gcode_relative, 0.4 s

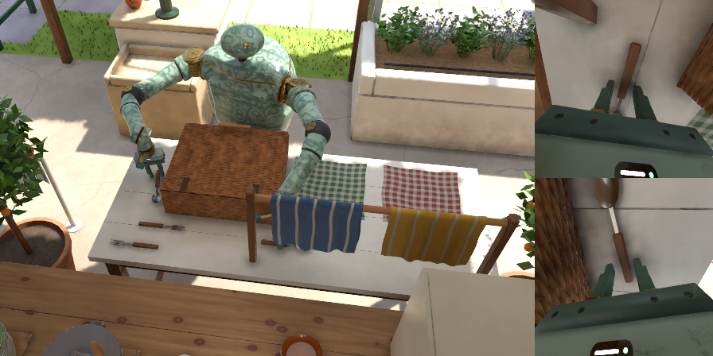R 566 -158 27, -5 13 -99, 55 -83 -13, 34. L 634 435 23, 6 1 -100, -94 -33 -6, 34. Base. Camera 1577 874 1474, -60 -32 -73, -46 89 0

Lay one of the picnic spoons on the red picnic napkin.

T1 G91 G1 X0.5 Y0.3 Z-7.6
T2 G91 G1 X0.7 Y0.0 Z-8.5
